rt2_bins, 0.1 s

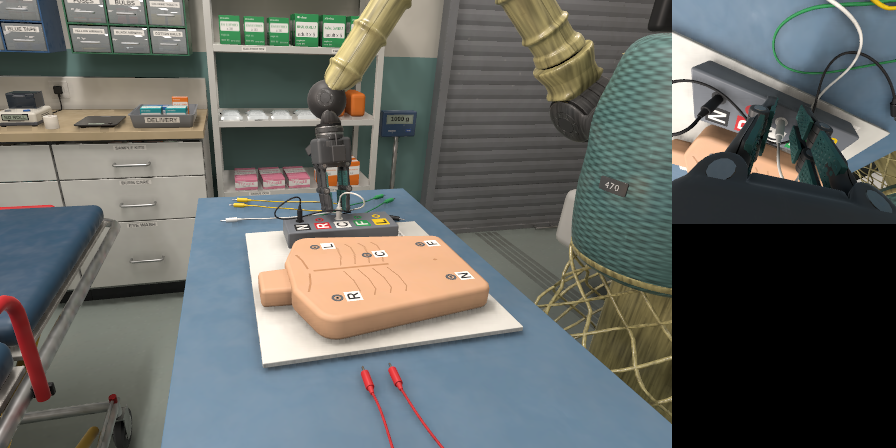R 690 -287 80, -2 27 -96, -100 -5 1, 28. Base. Camera 1009 591 435, -32 -86 -40, -94 33 3

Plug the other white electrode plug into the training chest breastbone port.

0 128 126 132 128 128 128 192 128 128 128
